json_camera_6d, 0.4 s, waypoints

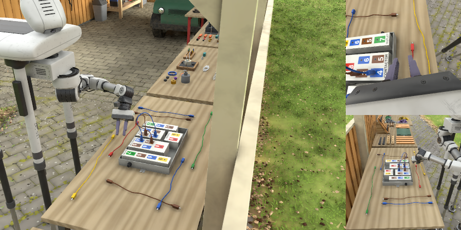R -271 94 1744, -10 97 -23, -99 -8 11, 26. Base. Camera 1026, 2 -88 -48
{"arm": {"position": [-0.271, 0.094, 1.744], "rotation": [-0.085, -0.235, -0.968, -0.991, -0.078, 0.106], "gripper": 0.026}, "base": [0.000, 0.000, 0.000]}

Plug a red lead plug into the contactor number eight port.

{"arm": {"position": [-0.314, 0.144, 1.716], "rotation": [-0.178, -0.397, -0.900, -0.949, -0.172, 0.263], "gripper": 0.026}, "base": [0.000, 0.000, 0.000]}
